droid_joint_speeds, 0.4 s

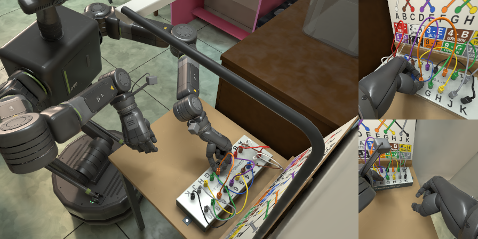R joints 131 30 -111 131 74 -96 161, 452 -126 158, 31 20 -93, 54 -84 0, 8, tips 15 31 124, 15 63 125, 6 44 74, -10 40 67, -21 39 60. L joints 94 11 -92 79 42 -62 112, 652 -78 72, 19 -49 -85, -94 -35 -1, 0, tips 16 -38 124, 17 -58 126, 7 -45 63, -10 -43 56, -22 -41 51. Torso joints 175. Base. Camera 714 -543 900, -24 57 -79, 92 39 0

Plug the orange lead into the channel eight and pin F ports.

[0.00, 0.00, 0.00, 0.01, 0.00, 0.00, 0.01, 0.92, 0.000, 0.000, 0.000, 0.000, 0.000, 0.000, 0.000, 0.000, 0.000, 0.000, 0.000, 0.000, 0.000, 0.000, 0.000, 0.01, 0.00, 0.01, 0.00, 0.01, -0.01, -0.01, 1.00, 0.000, 0.000, 0.000, 0.000, 0.000, 0.000, 0.000, 0.000, 0.000, 0.000, 0.000, 0.000, 0.000, 0.000, 0.000, 0.001, 0.000, 0.000, 0.000]
